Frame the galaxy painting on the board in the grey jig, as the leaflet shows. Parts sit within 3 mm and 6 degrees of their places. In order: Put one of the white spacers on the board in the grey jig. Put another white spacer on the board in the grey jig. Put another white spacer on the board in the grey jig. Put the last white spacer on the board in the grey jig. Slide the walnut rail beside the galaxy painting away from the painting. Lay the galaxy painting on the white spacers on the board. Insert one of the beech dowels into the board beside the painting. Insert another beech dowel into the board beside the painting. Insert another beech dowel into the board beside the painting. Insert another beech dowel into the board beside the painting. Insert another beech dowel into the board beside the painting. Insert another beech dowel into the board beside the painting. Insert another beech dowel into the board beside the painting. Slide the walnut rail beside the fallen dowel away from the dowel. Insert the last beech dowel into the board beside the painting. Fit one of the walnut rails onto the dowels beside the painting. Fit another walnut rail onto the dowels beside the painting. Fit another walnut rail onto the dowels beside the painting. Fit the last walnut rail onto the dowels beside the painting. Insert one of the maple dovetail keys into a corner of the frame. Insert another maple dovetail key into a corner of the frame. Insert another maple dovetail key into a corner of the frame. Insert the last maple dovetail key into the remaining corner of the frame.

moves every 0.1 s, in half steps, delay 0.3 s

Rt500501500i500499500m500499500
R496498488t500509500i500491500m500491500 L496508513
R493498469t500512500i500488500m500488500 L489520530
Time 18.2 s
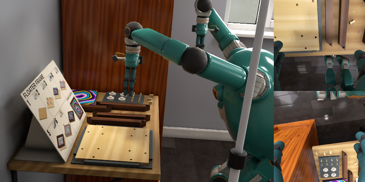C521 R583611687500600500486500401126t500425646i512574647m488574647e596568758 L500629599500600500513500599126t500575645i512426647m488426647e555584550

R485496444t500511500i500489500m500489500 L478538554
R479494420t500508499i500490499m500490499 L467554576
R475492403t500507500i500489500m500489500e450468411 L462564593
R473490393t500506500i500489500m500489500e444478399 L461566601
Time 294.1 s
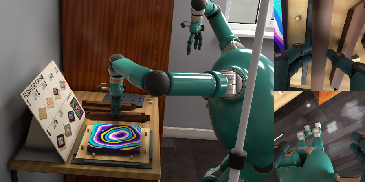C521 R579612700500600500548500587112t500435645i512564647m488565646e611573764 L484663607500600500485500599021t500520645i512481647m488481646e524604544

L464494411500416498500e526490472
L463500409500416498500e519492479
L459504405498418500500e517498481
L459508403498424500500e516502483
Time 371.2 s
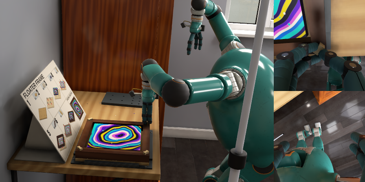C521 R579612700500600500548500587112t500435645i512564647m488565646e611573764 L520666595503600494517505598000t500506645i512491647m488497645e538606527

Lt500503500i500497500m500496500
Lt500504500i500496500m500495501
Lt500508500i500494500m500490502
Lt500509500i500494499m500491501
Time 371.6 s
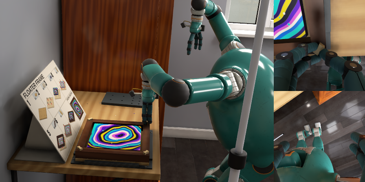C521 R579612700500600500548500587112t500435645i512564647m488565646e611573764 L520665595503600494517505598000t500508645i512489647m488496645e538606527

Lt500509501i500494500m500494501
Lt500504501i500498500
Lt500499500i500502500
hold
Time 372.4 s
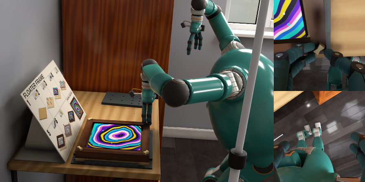C521 R579612700500600500548500587112t500435645i512564647m488565646e611573764 L520666595503600494517505598014t500517645i512484646m488486646e538606527

L500484500
hold
hold
L500500500
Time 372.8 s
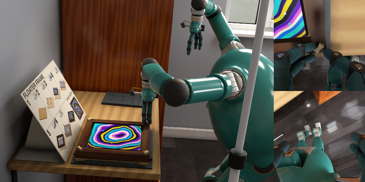C521 R579612700500600500548500587112t500435645i512564647m488565646e611573764 L520664595503600494517505598013t500516646i512485647m488486646e538606527

hold
L500498500t500504500i500495500m500495500
L500492500t500512500i500487500m500487500
L500482500t500517500i500482500m500482500
L500466500500500502500
L500448498
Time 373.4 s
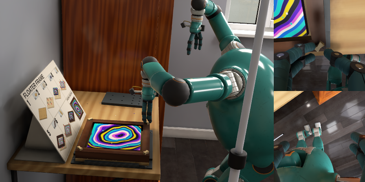C521 R579612700500600500548500587112t500435645i512564647m488565646e611573764 L520663595503600494517505598014t500517646i512485647m488485646e538605527

L500420498504500501500
L499398496507500503500
L501398494507500503500
L502414490504502501500e514470498
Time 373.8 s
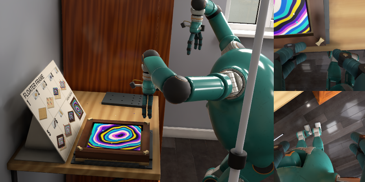C521 R579612700500600500548500587112t500435645i512564647m488565646e611573764 L520654595502600495517505598048t500533646i512468647m488468646e539603527

L501444480e521478489
L500472474502500502500
L499492482
hold
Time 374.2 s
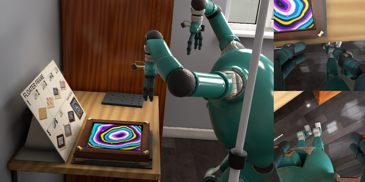C521 R579612700500600500548500587112t500435645i512564647m488565646e611573764 L520633593500600499517501598049t500534646i512467647m488467646e542597526

hold
hold
hold
hold
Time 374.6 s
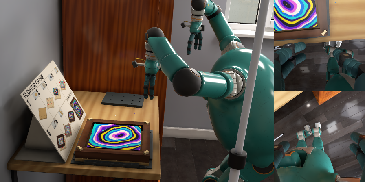C521 R579612700500600500548500587112t500435645i512564647m488565646e611573764 L520631590500600500517500598049t500534646i512467647m488467646e546595523

hold
hold
hold
hold
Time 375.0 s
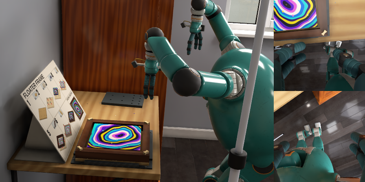C521 R579612700500600500548500587112t500435645i512564647m488565646e611573764 L520632590500600500517500599049t500534646i512467647m488467646e546595523

hold
hold
hold
hold
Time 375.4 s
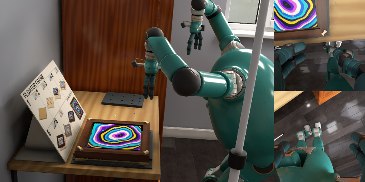C521 R579612700500600500548500587112t500435645i512564647m488565646e611573764 L520632590500600500517500599049t500534646i512467647m488467646e546595523

done
